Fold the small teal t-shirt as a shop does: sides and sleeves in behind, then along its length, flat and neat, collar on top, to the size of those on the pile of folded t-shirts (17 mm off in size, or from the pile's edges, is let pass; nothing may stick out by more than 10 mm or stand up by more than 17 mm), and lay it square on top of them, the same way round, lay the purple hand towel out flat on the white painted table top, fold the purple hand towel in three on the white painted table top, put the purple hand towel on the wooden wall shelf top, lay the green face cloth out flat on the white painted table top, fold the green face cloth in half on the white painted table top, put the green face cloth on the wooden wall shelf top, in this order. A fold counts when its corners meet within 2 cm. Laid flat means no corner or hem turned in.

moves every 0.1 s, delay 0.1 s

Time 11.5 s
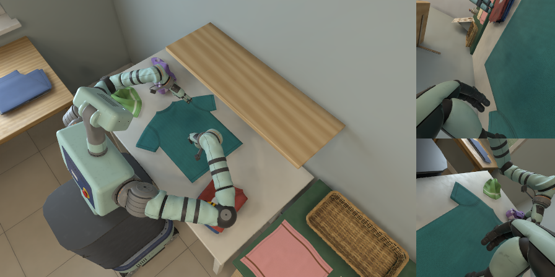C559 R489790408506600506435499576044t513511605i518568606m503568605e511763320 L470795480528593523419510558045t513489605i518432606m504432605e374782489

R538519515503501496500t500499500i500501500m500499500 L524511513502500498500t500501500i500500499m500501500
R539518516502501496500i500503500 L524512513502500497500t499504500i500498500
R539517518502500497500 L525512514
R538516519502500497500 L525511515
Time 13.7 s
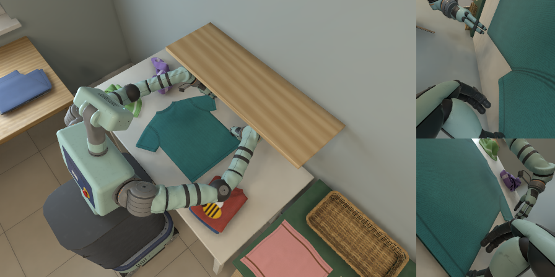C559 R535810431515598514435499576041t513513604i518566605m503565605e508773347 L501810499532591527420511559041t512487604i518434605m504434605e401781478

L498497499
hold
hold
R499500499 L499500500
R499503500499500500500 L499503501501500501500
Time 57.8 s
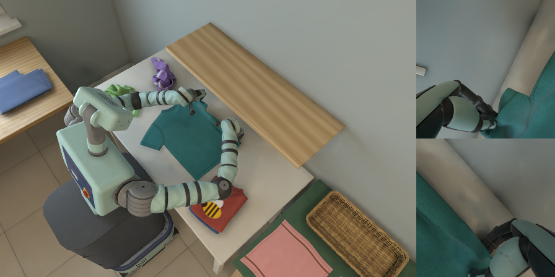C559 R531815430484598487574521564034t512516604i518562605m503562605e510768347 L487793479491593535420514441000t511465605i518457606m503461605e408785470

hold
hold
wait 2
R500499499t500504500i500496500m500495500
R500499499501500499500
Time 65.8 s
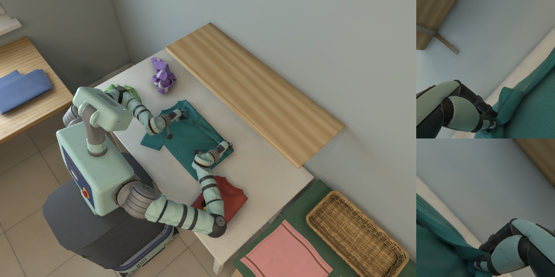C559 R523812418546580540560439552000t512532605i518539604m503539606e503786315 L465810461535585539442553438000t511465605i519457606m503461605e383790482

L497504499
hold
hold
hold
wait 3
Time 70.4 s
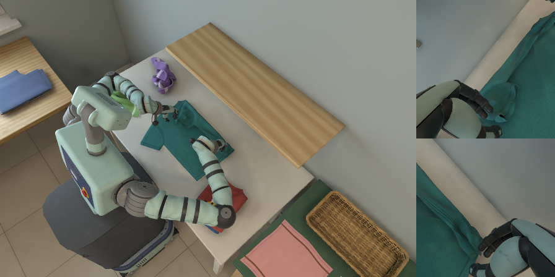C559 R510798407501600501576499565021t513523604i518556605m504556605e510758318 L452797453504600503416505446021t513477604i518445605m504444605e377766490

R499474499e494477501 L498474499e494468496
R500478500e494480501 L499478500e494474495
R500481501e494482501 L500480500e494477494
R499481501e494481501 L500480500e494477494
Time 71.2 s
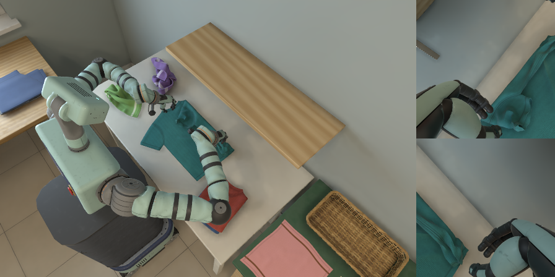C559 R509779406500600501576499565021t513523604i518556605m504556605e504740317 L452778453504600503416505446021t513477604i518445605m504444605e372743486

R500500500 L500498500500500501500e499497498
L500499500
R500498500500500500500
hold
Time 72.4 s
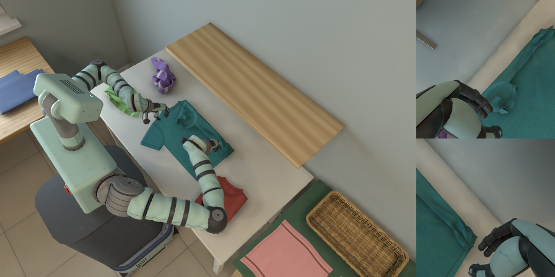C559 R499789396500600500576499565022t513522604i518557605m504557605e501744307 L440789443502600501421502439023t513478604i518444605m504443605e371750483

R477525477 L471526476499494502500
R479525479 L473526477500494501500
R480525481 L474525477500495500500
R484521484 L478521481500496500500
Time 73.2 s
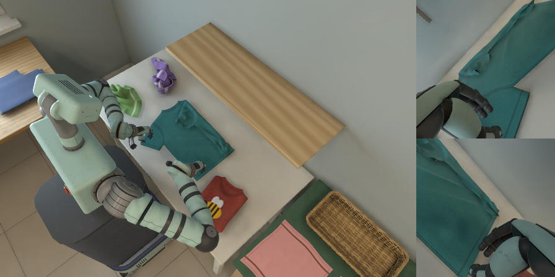C559 R485807382500600500576500565023t513522604i518557605m504557605e495753297 L423807427501600500430500429023t513478604i518444605m504443605e369768475

hold
hold
R499501499 L499501500
R499504500 L500504500
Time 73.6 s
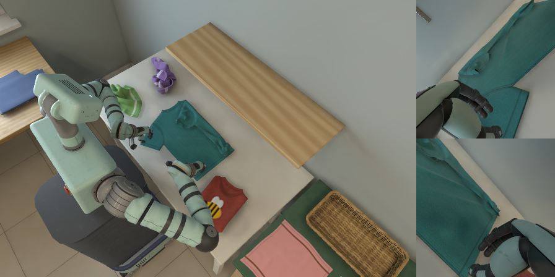C559 R486807382500600500576500565023t513522604i518557605m504557605e495753297 L423807427501600500430500429023t513478604i518444605m504443605e368768475

R500507501 L501507500501500499500
R501510500501500499500 L501510500501501499500
R501511500 L501511500
R500510500501500499500 L501510500501501499500
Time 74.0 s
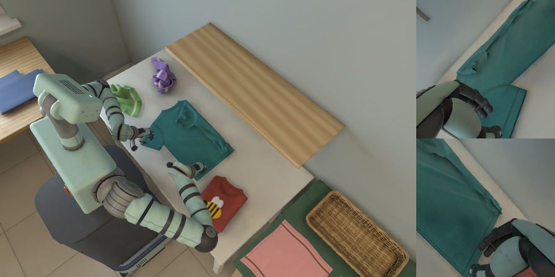C559 R486811382501600501576499565023t513522604i518557605m504557605e494756297 L423811427501600501429501429023t513478604i518444605m504443605e368768474

R500508501 L501508500
R500506501 L500505500
hold
hold
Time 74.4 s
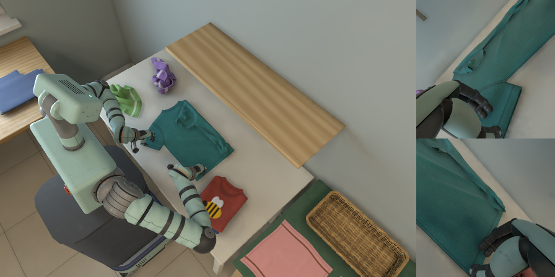C559 R487815383501600501576498565023t513522604i518557605m504557605e493758297 L424815427502600502429503430023t513478604i518444605m504443605e368769474

hold
R499499499 L500499500
R499500499 L500500500
R499501500 L499500499
R499501500
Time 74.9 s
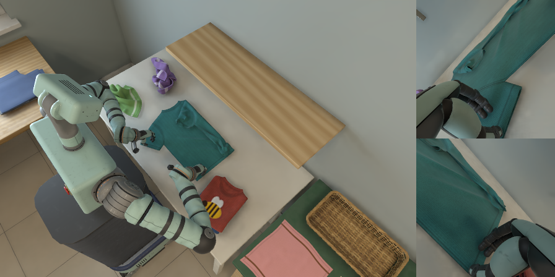C559 R487816382501600501576498565023t513522604i518557605m504557605e493758297 L424815427502600502429503430023t513478604i518444605m504443605e368769474

R499501500 L499500500
R499501500 L499501500
R499501500 L499501500
L499501500t500497500i500501500m500501500
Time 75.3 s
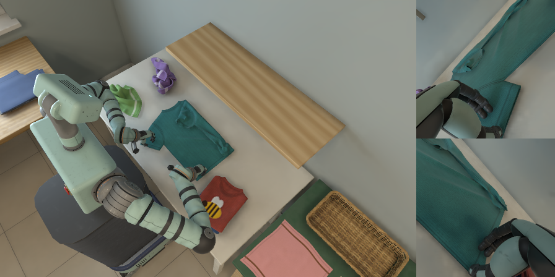C559 R487816382501600501576498565022t513522604i518557605m504557605e492759297 L424816427502600502429503430023t513478604i518444605m504443605e368769474

R499501500 L499501500t501493499i500504499m500502499
L500501500t501489498i500507499m500504499
L500501500t501491498i500505499
Lt500496499
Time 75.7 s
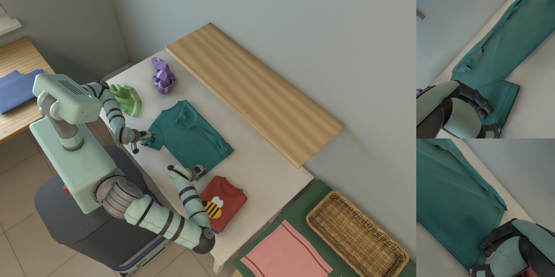C559 R486816382502600501576498565022t513522604i518557605m504557605e492759297 L424817427502600502429502430012t513471603i518448604m504446604e368769474

Rm500500501 Lt500501500i500500501
L499500500t499503502i500499501m500500501
Lt499504502i500498501
hold
Li500499500m500501500
R499501500500500500500
R500501500t500505500i500495500m500495500 Lt500495499i500505499m500504500
R500501501 L500501501t502483494i499512496m500507498
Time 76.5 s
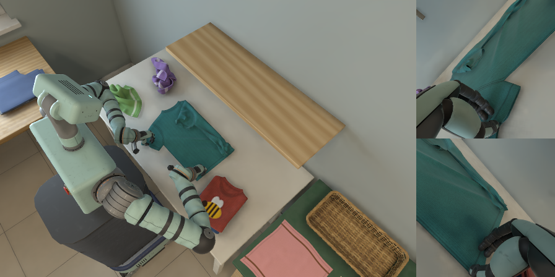C559 R487816383502600502576498565022t513522604i518556605m504556605e492759297 L424817427502600502429503430009t513470603i518449605m504447605e368769474

R501501501i500495500m500495500 L501501502t503472485i499519491m500511495
R502501501t500505500i500495500m500495500 L502500502t504473484i499519490m500511495
R501500501i500495500m500495500 L501500502
Rt500505500i500495500m500496500
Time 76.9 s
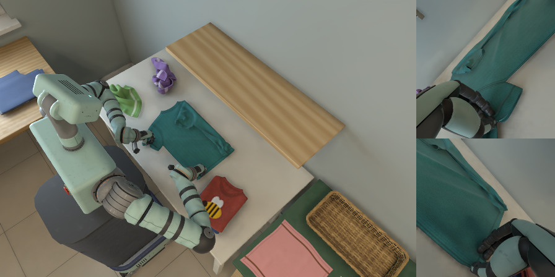C559 R487816383502600502576498565010t512527605i518550605m504549605e493759298 L425817428502600502429503430000t513463602i518453604m503456602e368769474

R500501500t500505500i500495500m500496500 L500501500t504475485i498520491m501506498
Rt500506500i500494500m500496500 Li498520490
R499502499t500506499i500494499m500496500 Lt504474484i498521490m501507497
R499502499t500507499i500493498m500495500 L499501500t504473484m501507497
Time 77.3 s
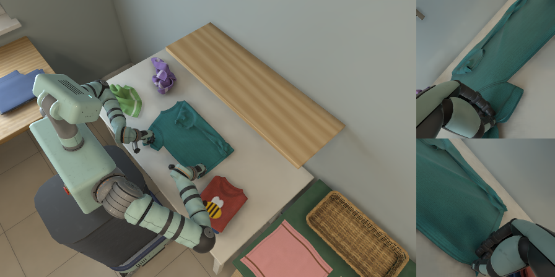C559 R488816383502600502576498565003t512530605i518546606m504545605e493759298 L425817428502600502429503430000t513463602i518454604m503457602e368768474

Rt501508499i500494498m500495500
Rt501503499i500497499m500499500 L499501499i498521489m500507497
R499501499t502518493i499490496m500495497 Lt504472483m500508496
Rt504531485i497481491m501490495
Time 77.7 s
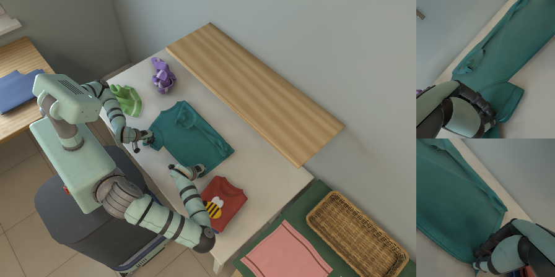C559 R487816383502600502576498565000t512531606i518542605m503543606e493759298 L425817428502600502429503430000t513463602i518454604m503457603e368768474

Rt506539477i496475486m501487493 Li498522489
hold
Lt504471483i498522488
Rt506538477m500487492
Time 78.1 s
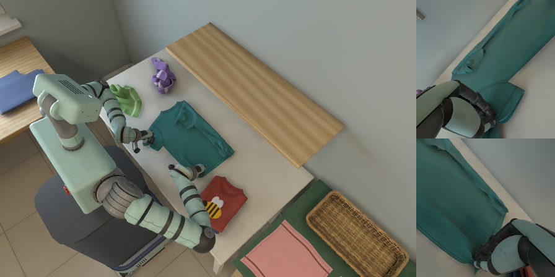C559 R487816383502600502576498565000t512533605i518539604m504542605e493759298 L425817428502600502429503430000t513464602i518455605m504457603e368768474

Lm500508496
Li498522488m500509496
R501500500 L500499500500500501500t505471482
R502498501499500501500 L503495502500501503500t505470482i498523488
R503495502498500502500 L506490505501501505500i498523487
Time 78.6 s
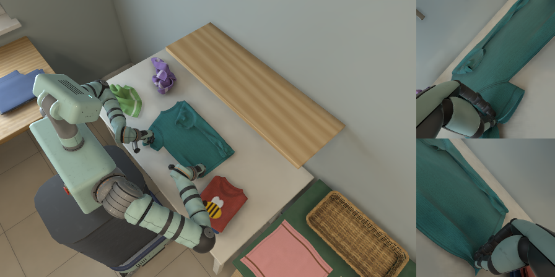C559 R488816384501600501576498565000t511534605i518538604m504543605e493758298 L425816429501600502429502430000t513463602i518454605m502459603e369768475

R504493503498500502500 L509486508501502506500
R505493504497500503500 L512483509500503506500i498524487m502508496
R505493504497500504500 L513481510500503507500t505470481
R505492504497500504500m501484491 L513481511500503507500
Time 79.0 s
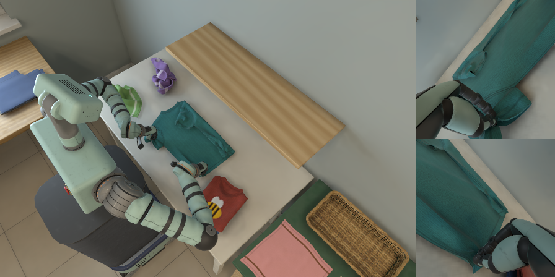C559 R490814385497600497576504565000t510538603i517533602m504545606e495756300 L430810432492600503426496433000t513462603i518455605m502459603e374762477

R504492504496500504500t508533479 L513482511500503507500m503509496
R504493504496500504500 L514483511500503507500
R504494504497500504500i498485490 L514483511500504507500t505469481
R504494504497500504500 L514482511500504506500
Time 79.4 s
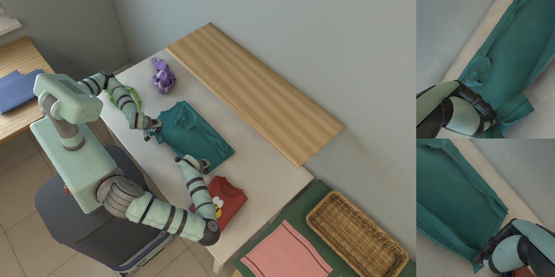C559 R492812387491599492575512564000t509539603i517532601m502545606e497753304 L436803438481598503424487436000t513462603i518455605m502459604e379754479

R504495504497500504500 L515483512500503506500i498524487m503509495
R503496503497500504500 L515484512500503506500i498525486
R502496503497500503500 L515485511500503506500t505469480
R501497502497500503500 L512487510501502506500t505468480
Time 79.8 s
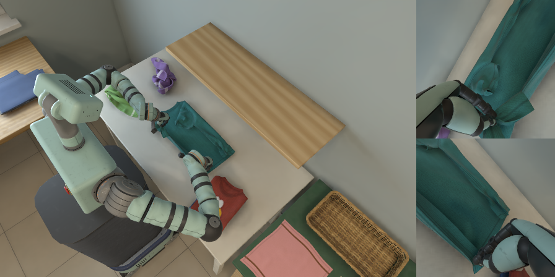C559 R494810388485598487575520564000t509539603i517532601m502545606e499751307 L443796443472596504422480440000t513462603i518456606m502459604e384747480

R501498501498500502500 L509490508501502504500
R501498500499500501500 L506494505500501502500m503510494
hold
L499498500
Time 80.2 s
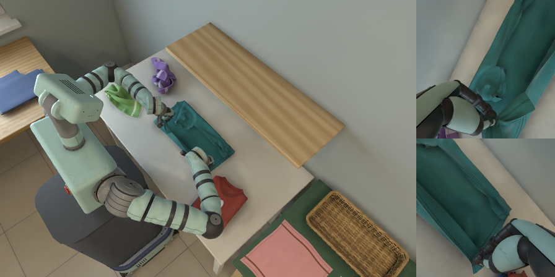C559 R494810389482597485574524563000t509539603i517532601m502545606e499750308 L447793446466594505423475442000t513462603i518455606m502459604e386745479

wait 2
R499499500
hold
R499499500
R499499500
hold
R499499500
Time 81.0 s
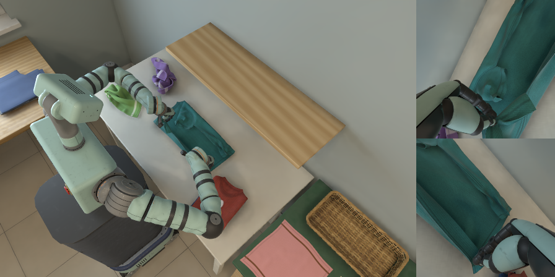C559 R494810389482597485574524563000t509539603i517532601m502545606e499750308 L447793446467594505422476442000t513462603i518455606m502459604e386745479

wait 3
R500498501498500501500 L502497503499502501500
R502497502497500503500 L506495506498503502500
R504496503497500504500 L510495510496503504500
R505496504496500505500 L514496512495504505500
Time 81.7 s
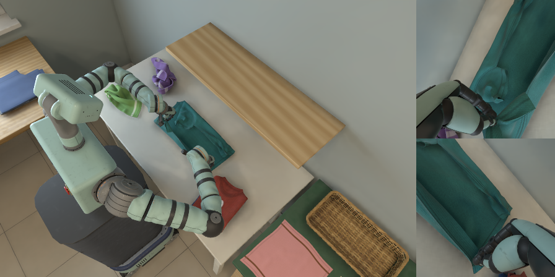C559 R495810389479596482573528562000t509539603i517532601m502545606e500749310 L449792448464593504421472445000t513462603i518455606m502459604e387745479

R505497504495500506500 L515497513494505505500
R505497505495500506500 L515498514494506504500
R505498504495500506500 L515501514494505503500
R504500504495500505500 L515505513494503503500
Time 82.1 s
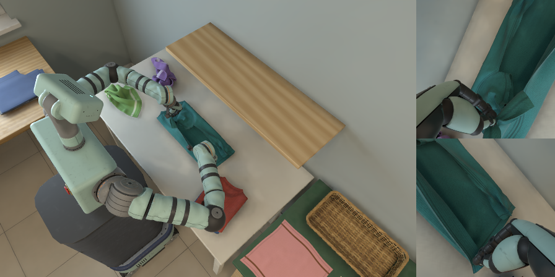C559 R498809391471592475570539560000t509539603i517532601m502545606e501748315 L456792454457590498420461454000t513462603i518455606m502459604e389746478

R504501504496500505500 L515509513494503503500
R505501504496500505500 L514511513494503502500
R504501503496500505500 L513513511494502502500
R503501503496500504500 L512513510494502502500
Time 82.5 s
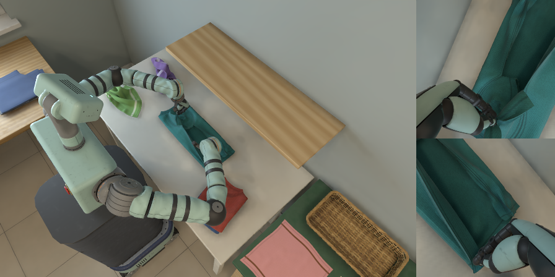C559 R500810393463587468566549557000t509539603i517532601m502545606e502748320 L462796460452587491421453462000t513462603i518455606m502459604e393749474

R503502503496500504500 L510514509494502502500
R503502503497500504500 L510515509495501502500
R503502503497500504500 L509516508495500502500
R502503502497500504500 L508516507495500502500
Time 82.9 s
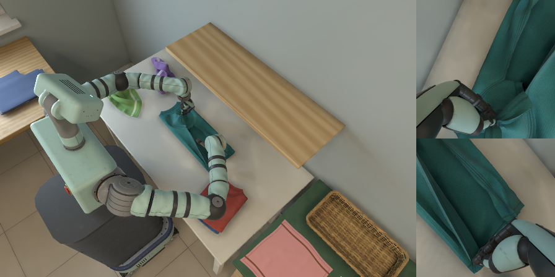C559 R501811394457583464563556554000t509539603i517531601m502545606e502749324 L468803464448584484422446468000t513462603i518455606m502459604e398751469

R501502501497500503500 L505513505497501502500
R500501501 L503509503498501501500
R499500501499500500500
hold
